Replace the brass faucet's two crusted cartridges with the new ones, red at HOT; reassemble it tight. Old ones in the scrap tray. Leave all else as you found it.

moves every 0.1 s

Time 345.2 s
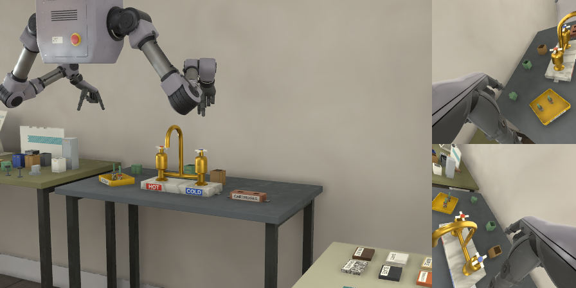C509 R490559836500600500491500600071t515488623i526605625m505543574r489540566l473538559e476539738 L354559906500600500414500449072t515512623i526395625m505456574r489460566l473462559e284540836

hold
hold
hold
hold
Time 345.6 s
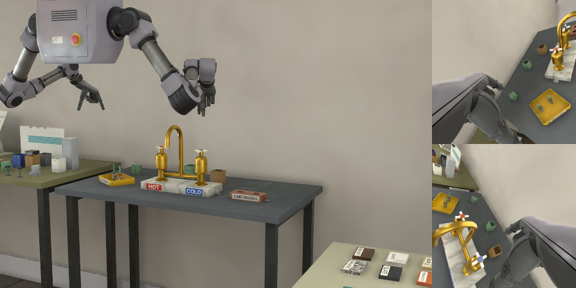C509 R490559836500600500491500600071t515488623i526605625m505543574r489540566l473538559e476539738 L354559906500600500414500449072t515512623i526395625m505456574r489460566l473462559e284540836

done
